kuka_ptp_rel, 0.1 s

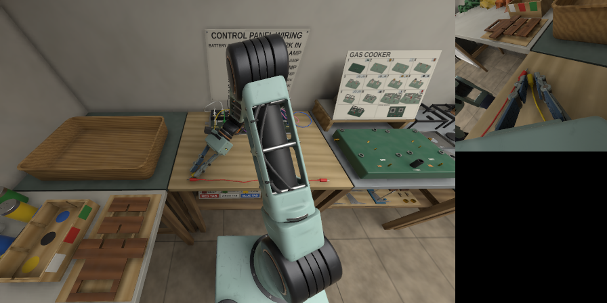R joints -20 41 -13 106 54 80 25, 357 264 22, -52 63 -57, 77 63 0, 21. Torso joints 292. Base. Camera -3 134 565, 65 0 -76, -1 -100 0

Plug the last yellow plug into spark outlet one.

; hold
